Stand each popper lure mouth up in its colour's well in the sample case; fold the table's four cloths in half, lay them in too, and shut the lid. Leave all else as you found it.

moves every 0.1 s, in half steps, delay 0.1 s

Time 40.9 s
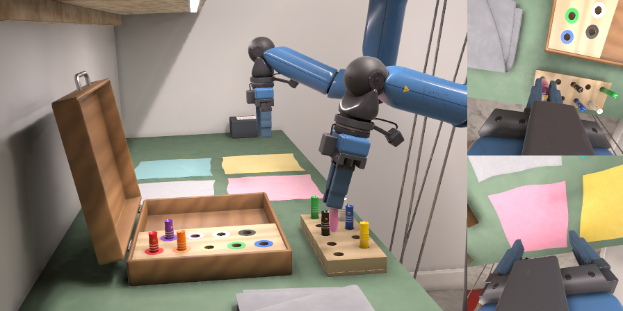C513 R515577647500600500492500600094e587543624 L536579495474597498492500600016e623542520

L425484526
L412496532
L408500536
L408498536
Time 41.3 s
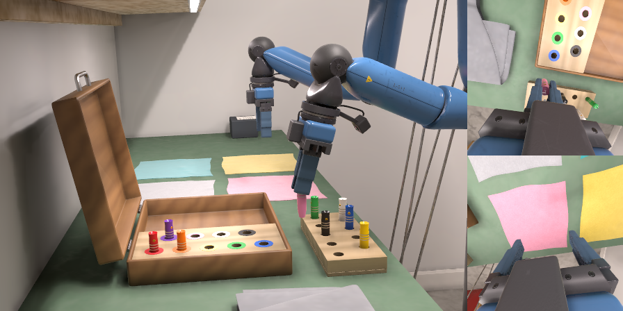C513 R515577646500600500492500600094e587543624 L519577501475597498492500600016e607544514

L408498536
L408500536
L410500534
L410498534
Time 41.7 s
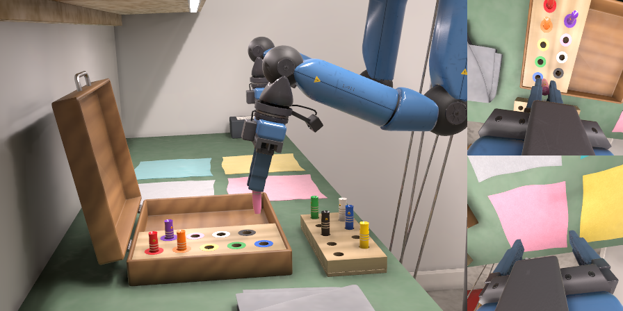C513 R515577647500600500492500600094e587543624 L499577510475597498493500600016e588542513

L414500532
L421506528
L437518519
L454528508
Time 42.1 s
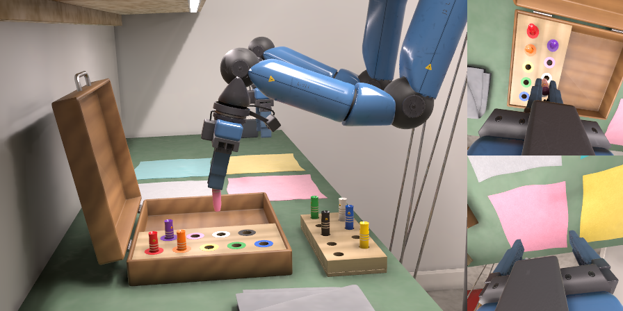C513 R515577647500600500492500600094e587543624 L480578516475597498493500600016e572538515

L468536500
L476536499
L484528497
L490516498
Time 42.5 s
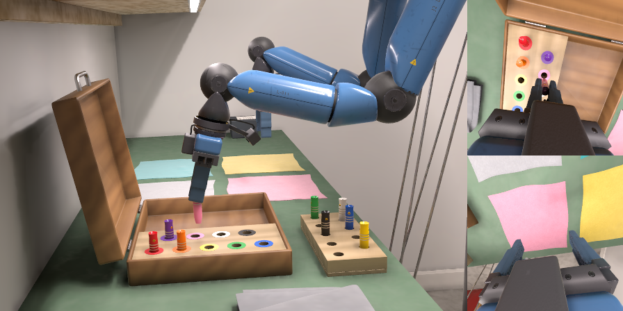C513 R515577646500600500492500600094e587543624 L473585517475597498493500600016e567536515

L498508500
hold
hold
hold
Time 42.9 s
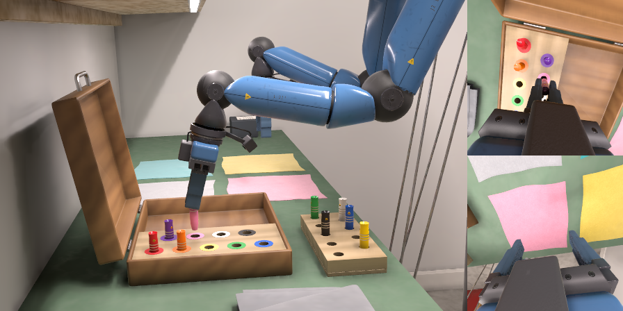C513 R515577647500600500492500600094e587543624 L472587517474597498493500600016e567536515

hold
L500502500
L500508500
L500516500
L500524498
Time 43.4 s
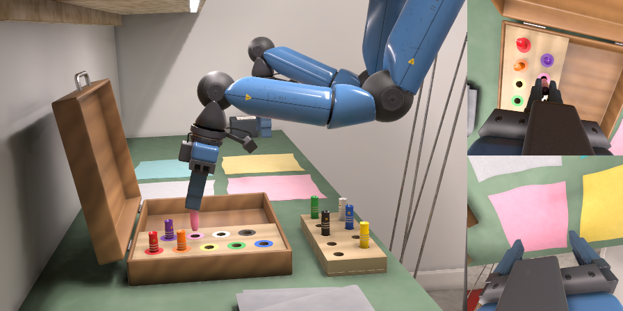C513 R515577647500600500492500600094e587543624 L472588517474597498493500600016e567536515

L500528498
L502528500
L500528500
L500526500
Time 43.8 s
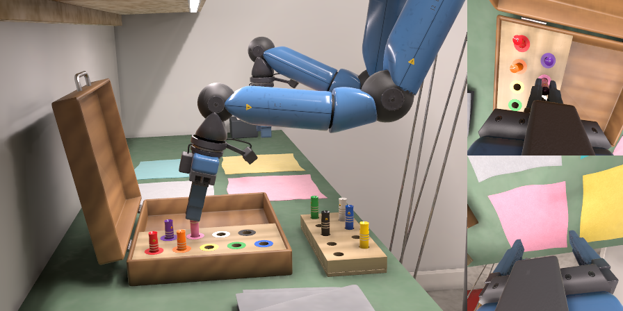C513 R515577647500600500492500600094e587543624 L472595517475597498493500600016e567536515

L500518500
L500510500
hold
hold
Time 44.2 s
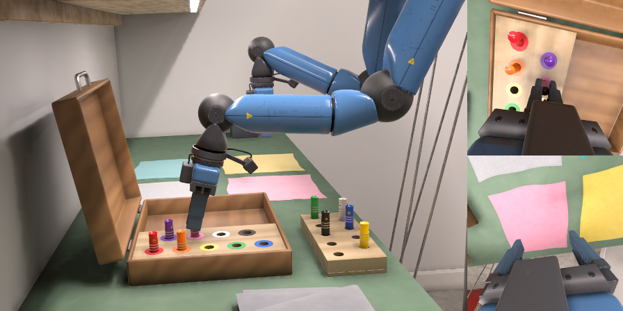C513 R515577647500600500492500600094e587543624 L472598517474597498493500600016e567536515

hold
hold
L502500500500500500520
hold
L500500500
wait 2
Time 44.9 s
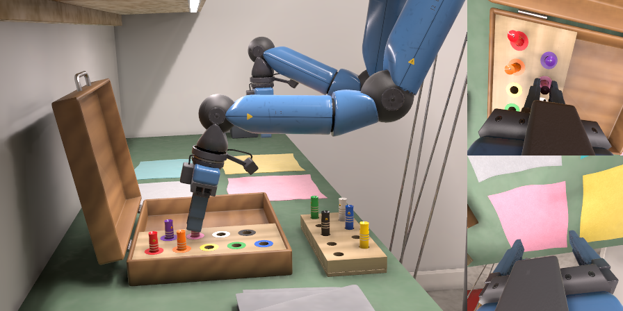C513 R515577647500600500492500600094e587543624 L472598517474597498493500600035e567536515

hold
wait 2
L500492500
L500484500
L502472500
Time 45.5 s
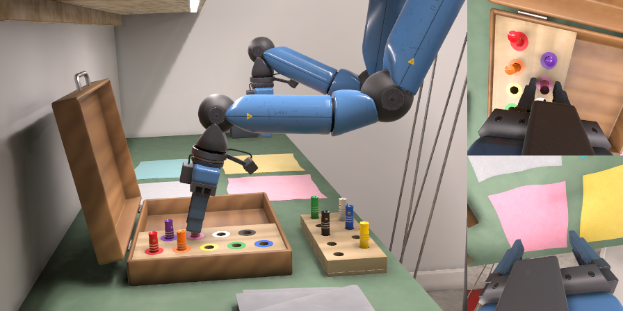C513 R515577647500600500492500600094e587543624 L472598517474597498493500600036e567536515

L502462500
L508454500
L520454501
L540460500
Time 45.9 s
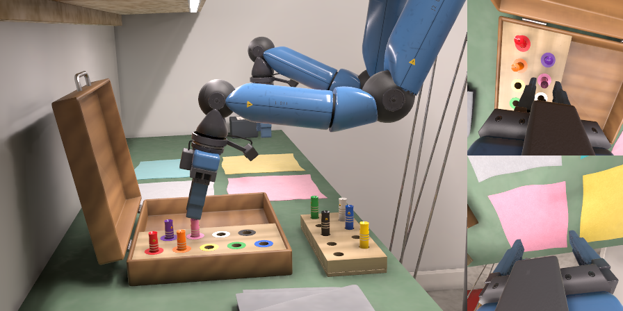C513 R515577647500600500492500600094e587543624 L474589517474597498493500600036e569537515

L558470497
L575482490
L587492484
L593498480
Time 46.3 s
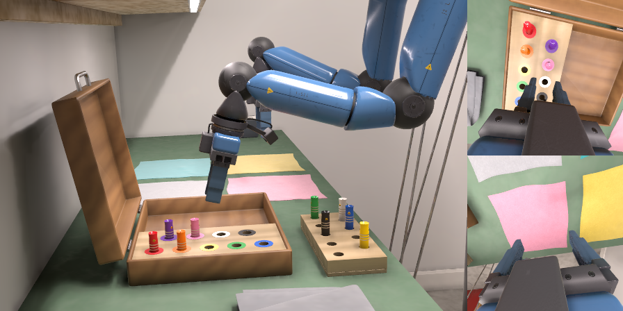C513 R515577647500600500492500600094e587543624 L487583515474597498493500600036e584542514

L593500478
L591502480
L593502480
L593502480
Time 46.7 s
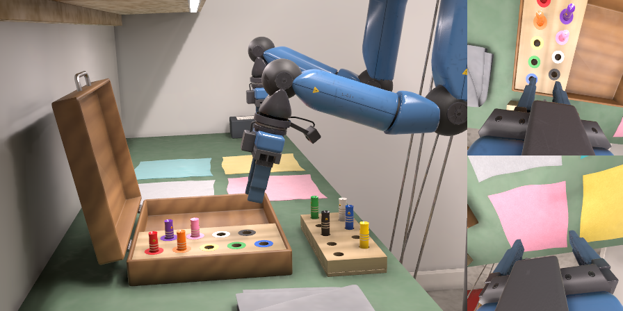C513 R515577646500600500492500600094e587543624 L508583511474597498493500600036e604544514

L593502478
L593500480
L591500480
L591502480
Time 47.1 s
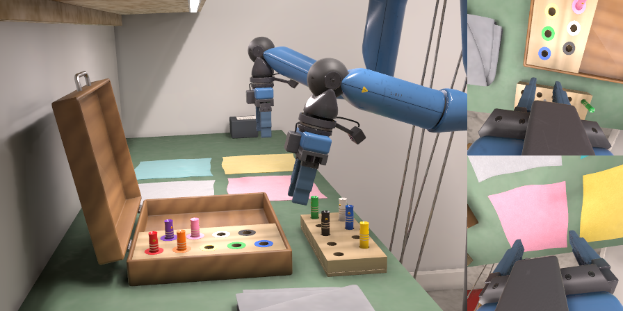C513 R515577647500600500492500600094e587543624 L528583506474597498493500600036e624542516

L589504482
L581512486
L569520491
L550530496
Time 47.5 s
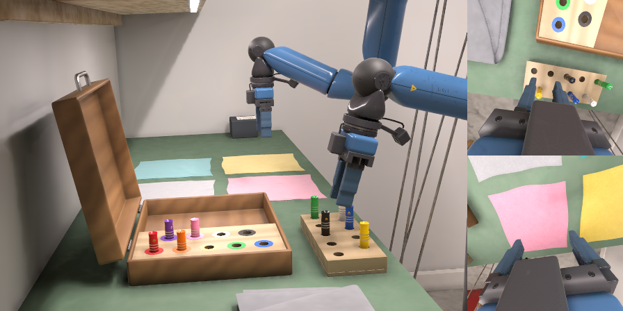C513 R515577647500600500492500600094e587543624 L547585502474597498493500600036e641536523

L534538500
L518540501
L508540500
L502536500
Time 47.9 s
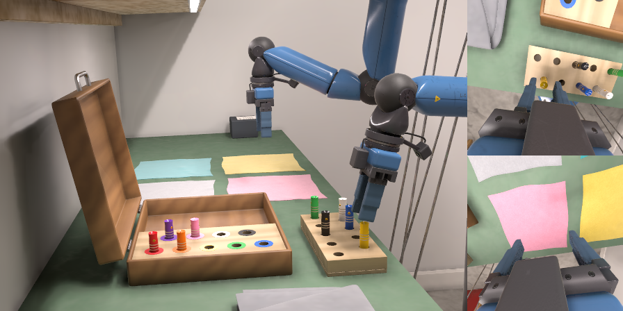C513 R515577647500600500492500600094e587543624 L553593502474597498493500600036e645533526

L502532500
L500522500
L500512500
L500506500
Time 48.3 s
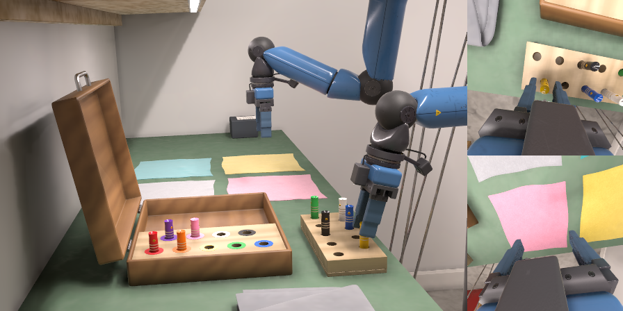C513 R515577647500600500492500600094e587543624 L553599502474597498493500600036e645533526

hold
hold
L500498500500500500496
hold
hold
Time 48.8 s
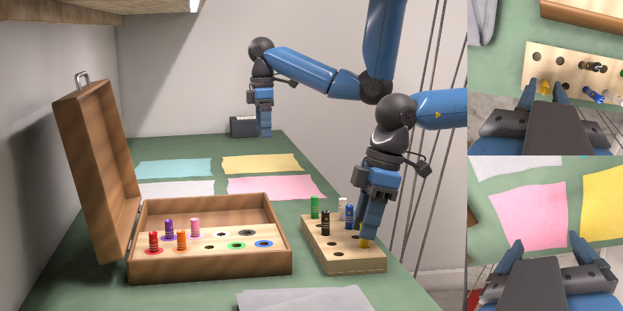C513 R515577647500600500492500600094e587543624 L554599502474597498493500600036e645533526

hold
L500500500500500500496
hold
L500500500500500500496
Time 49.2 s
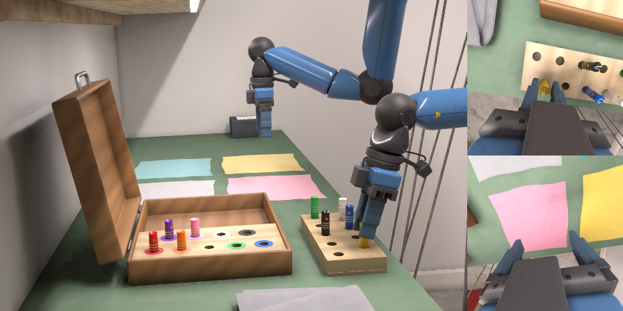C513 R515577647500600500492500600094e587543624 L554599502474597498493500600028e645533526

hold
L500500500500500500496
hold
L500498500500500500496
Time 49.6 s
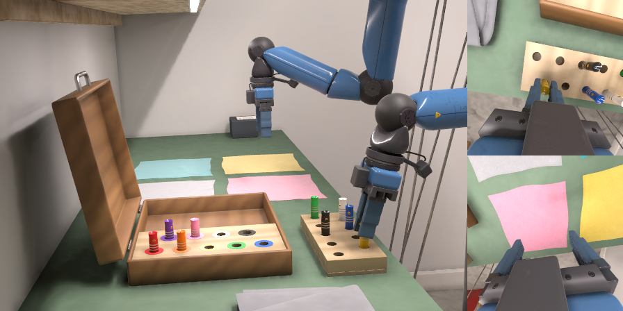C513 R515577647500600500492500600094e587543624 L554600502474597498493500600020e645533526

hold
L500500500500500500496
hold
hold
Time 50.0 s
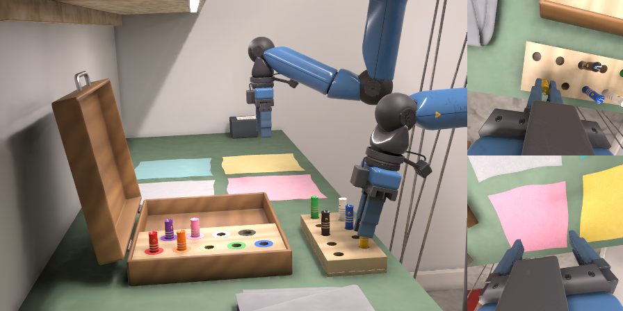C513 R515577647500600500492500600094e587543624 L553599502474597498493500600016e645533526

hold
L500492500
L500482500
L502470500
L500458500
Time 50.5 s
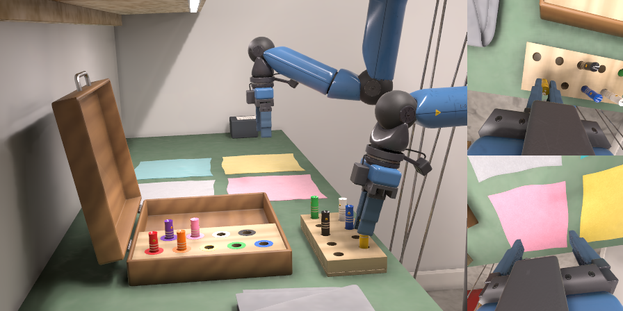C513 R515577647500600500492500600094e587543624 L553597502474597498493500600016e645533526

L498448500
L494442500
L486440497
L474442497
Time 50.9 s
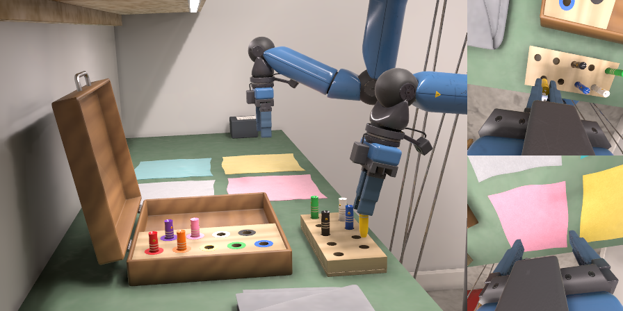C513 R515577647500600500492500600094e587543624 L553585502474597498493500600016e644534525

L454456498500500500506
L434472499
L416486498
L406496499
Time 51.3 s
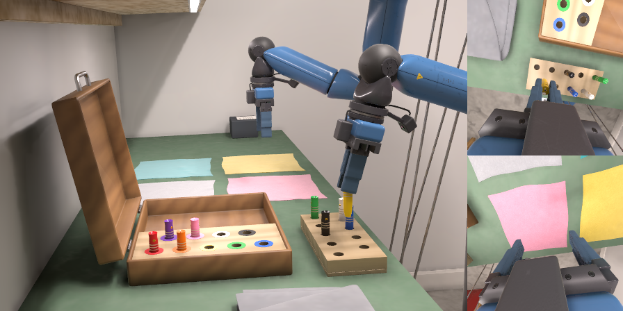C513 R515577647500600500492500600094e587543624 L541577502474597498493500600016e629540519

L402500499
L402500499
L402498497
L402498497
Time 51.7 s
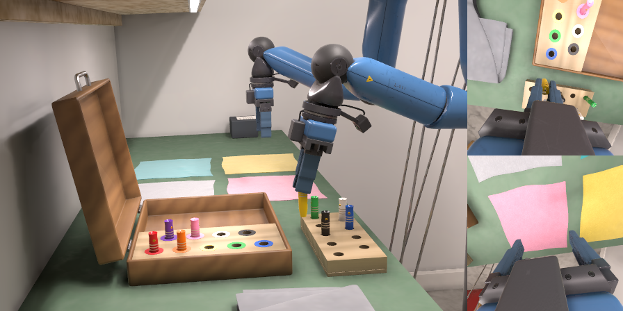C513 R515577646500600500492500600094e587543624 L519577502475597498493500600016e607544514

L402498499
L402500499
L406502497
L414506498
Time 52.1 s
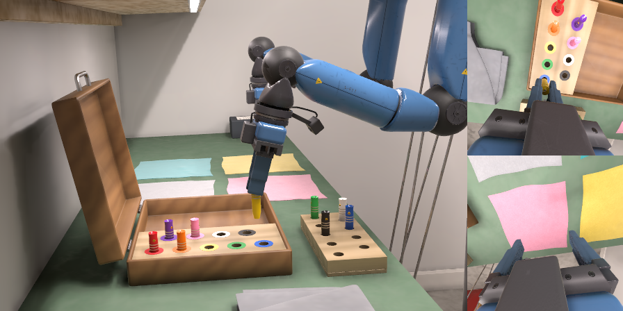C513 R515577647500600500492500600094e587543624 L498577502475597498493500600016e586542512

L432516499
L448526497
L464534498
L476536499
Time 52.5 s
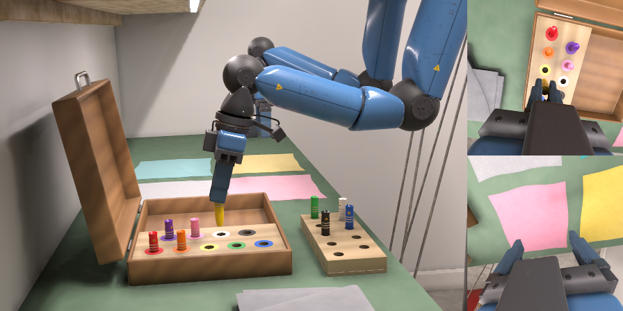C513 R515577647500600500492500600094e587543624 L483581501475597498493500600016e576539511

L486528499
L492518500
L496508500
hold
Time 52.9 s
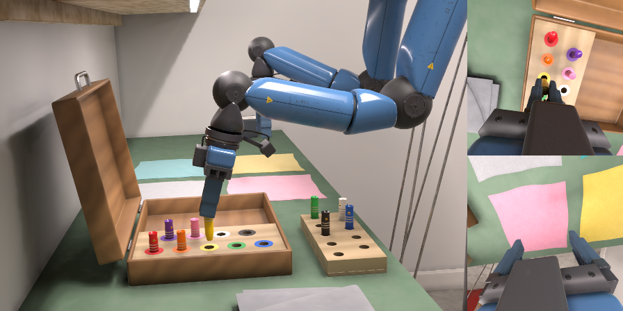C513 R515577647500600500492500600094e587543624 L480587501474597498493500600016e574539511

hold
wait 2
L500504498
L500508498
L500514500
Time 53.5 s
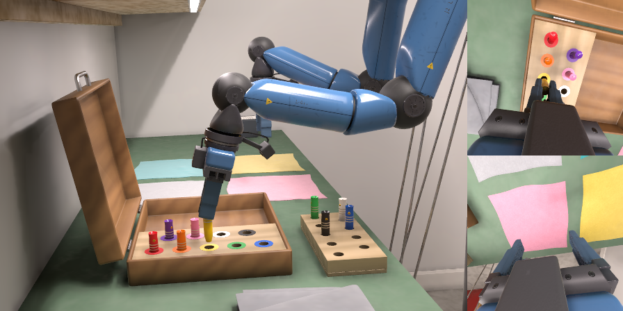C513 R515577647500600500492500600094e587543624 L480588501474597498493500600016e574539510

L502522500
L502528500
L500530500
L500528500
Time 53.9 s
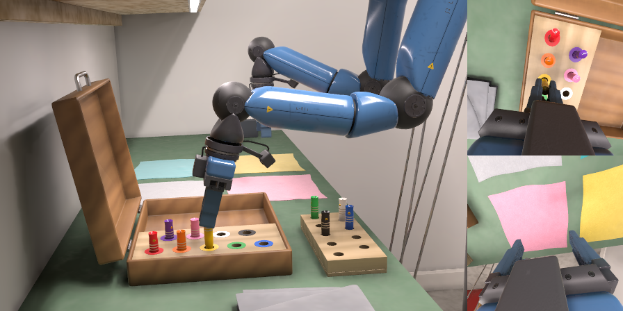C513 R515577647500600500492500600094e587543624 L480593501474597498493500600016e575539511

L500526500
L502518500
L500510500
hold
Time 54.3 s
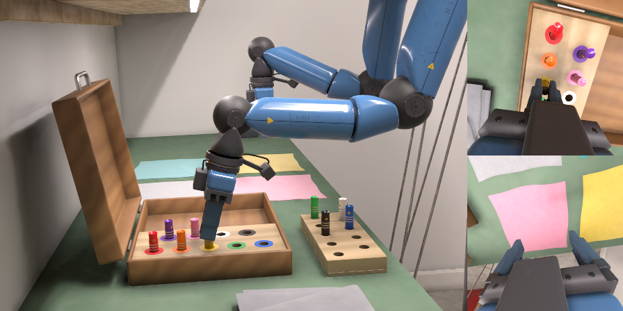C513 R515577647500600500492500600094e587543624 L480598501474597498493500600016e575539511

hold
hold
hold
L500500500500500500520
hold
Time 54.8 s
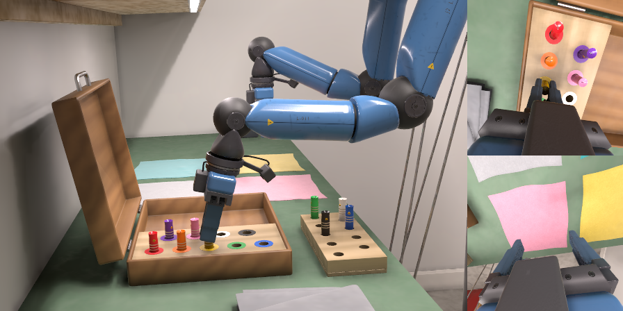C513 R515577647500600500492500600094e587543624 L480598501474597498493500600016e575539511

hold
hold
hold
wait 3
L500494500
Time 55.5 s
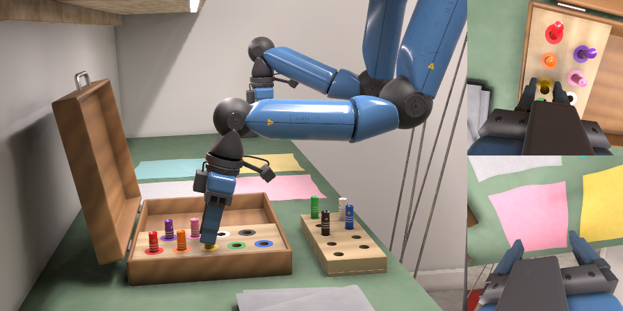C513 R515577647500600500492500600094e587543624 L480598501474597498493500600036e575539511

L500484500
L502472500
L502460500
L510454502
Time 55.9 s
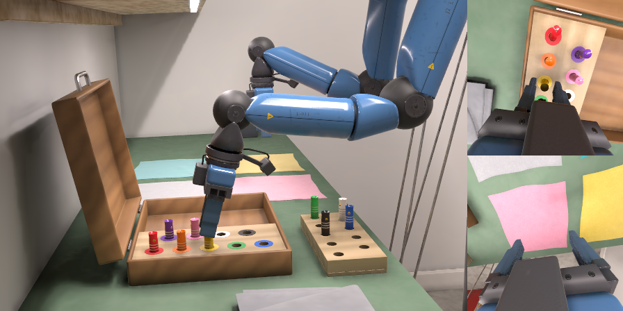C513 R515577647500600500492500600094e587543624 L480592501474597498493500600036e575539511

L520454503
L536462510
L551470520
L566482533
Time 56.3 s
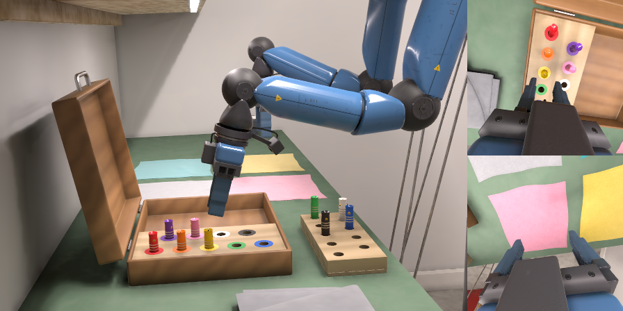C513 R515577646500600500492500600094e587543624 L488584503474597498493500600036e581541512

L574492544
L578498552
L577500554
L577502554
